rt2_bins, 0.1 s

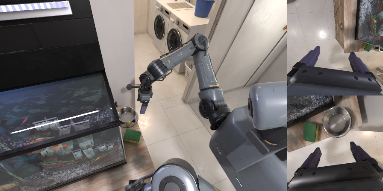R 350 -450 983, 17 3 -98, -13 -99 -5, 94. L 518 18 1132, 8 -12 -99, -21 -97 10, 94. Base. Camera 517 56 1670, -22 -63 -75, -95 30 3

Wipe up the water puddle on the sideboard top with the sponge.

0 128 128 128 128 128 128 0 128 128 128 128 128 128 0 127 151 123
